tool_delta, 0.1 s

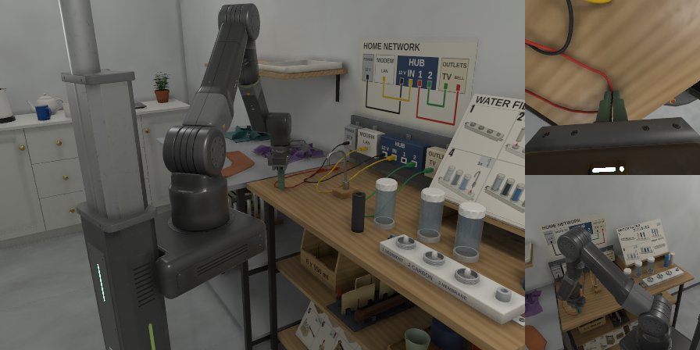R 50 529 1408, 0 100 0, -18 0 -98, 3. Base. Camera 1344, -1 33 94, 100 3 0

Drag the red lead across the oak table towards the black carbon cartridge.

R497505485500500500497 B500500500
